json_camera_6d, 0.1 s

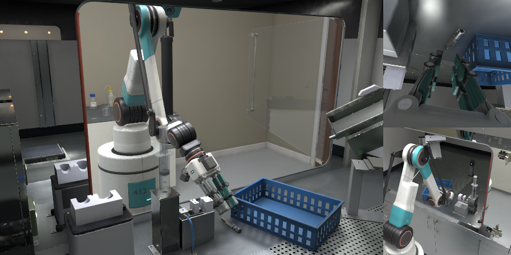R 101 227 972, 52 81 -27, 72 -25 65, 26. Camera 1399, 0 -97 -24
{"arm": {"position": [0.101, 0.227, 0.972], "rotation": [-0.452, 0.536, 0.712, 0.722, -0.249, 0.646], "gripper": 0.026}}

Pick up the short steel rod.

{"arm": {"position": [0.102, 0.228, 0.973], "rotation": [-0.452, 0.537, 0.712, 0.722, -0.249, 0.646], "gripper": 0.026}}
